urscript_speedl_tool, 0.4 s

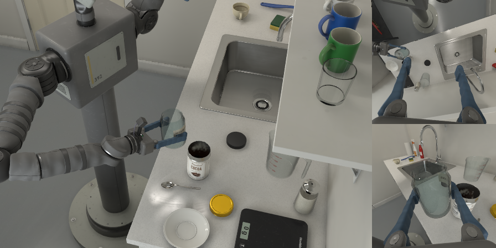R -23 1120 1012, 77 24 59, 62 -8 -78, 84. L 54 738 1284, 0 100 0, 65 0 76, 124. Camera 1276, 1 73 68, 100 -2 0

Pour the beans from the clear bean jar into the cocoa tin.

speedl(in_tool([-0.169, -0.008, 0.041, 0.01, 0.00, 0.06]), a=5) # right
rq_move(103) # right
speedl(in_tool([0.000, 0.000, 0.000, 0.00, 0.00, 0.00]), a=5) # left
rq_move(0) # left
